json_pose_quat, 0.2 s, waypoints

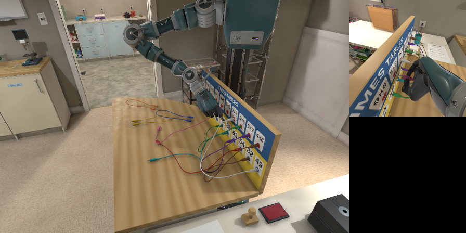R 269 -61 175, -22 44 -87, 90 44 0, 1, tips 19 34 106, 19 56 108, 6 45 63, -10 43 57, -22 42 51. Base. Camera 1073 -39 689, -80 -23 -55, -26 97 -4
{"arm": {"position": [0.269, -0.061, 0.175], "rotation": [0.217, -0.510, -0.821, -0.136], "gripper": 0.001, "thumb": [0.019, 0.034, 0.106], "index": [0.019, 0.056, 0.108], "middle": [0.006, 0.045, 0.063], "ring": [-0.010, 0.043, 0.057], "little": [-0.022, 0.042, 0.051]}, "base": [0.000, 0.000, 0.000]}

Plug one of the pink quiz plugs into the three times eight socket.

{"arm": {"position": [0.266, -0.053, 0.175], "rotation": [0.177, -0.524, -0.825, -0.117], "gripper": 0.000, "thumb": [0.019, 0.039, 0.103], "index": [0.020, 0.052, 0.106], "middle": [0.006, 0.044, 0.063], "little": [-0.021, 0.041, 0.051]}, "base": [0.000, 0.000, 0.001]}
